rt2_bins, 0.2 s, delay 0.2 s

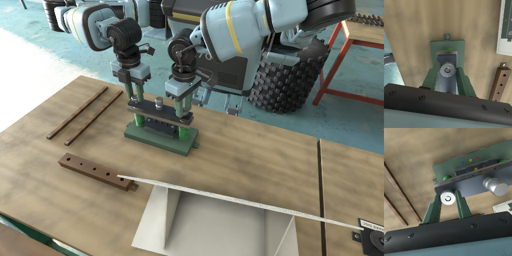R 393 -183 159, 0 0 -100, 8 100 0, 30. L 394 -8 159, 0 0 -100, 96 -26 0, 36. Base. Camera 895 190 617, -67 -22 -71, -35 94 4

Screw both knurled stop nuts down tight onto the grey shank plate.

0 128 128 128 128 128 121 214 128 128 128 127 127 121 214 128 128 128
